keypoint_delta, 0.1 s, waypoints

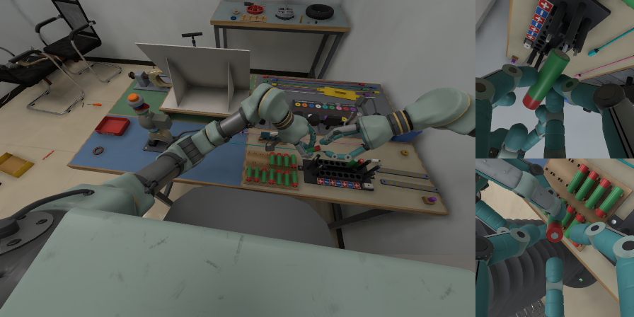R 286 413 296, -70 71 10, 70 71 -10, 33, tips 0 -24 147, 21 12 147, -21 12 147. L 242 447 314, 70 71 -10, -54 61 58, 9, tips 0 6 146, 21 -14 147, -6 -3 145. Base. Camera 616, 0 86 51, 100 0 0

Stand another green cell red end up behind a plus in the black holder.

R486514502504504499496496501t500505500i495497500m504498500 L500500500503495495493506505t500487492i482512491m514508490 B500500500
